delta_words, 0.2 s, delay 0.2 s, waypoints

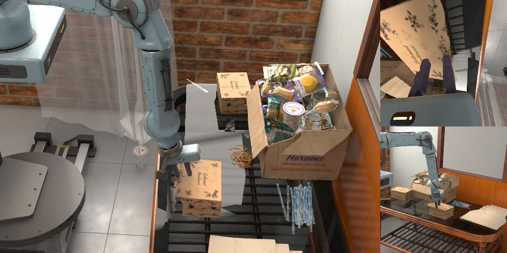R 3 1067 1086, 26 96 -1, -96 26 5, 25. Camera 1165, 2 63 77, 100 -3 0

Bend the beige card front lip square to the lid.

R right 4 down 18 tipaway 0
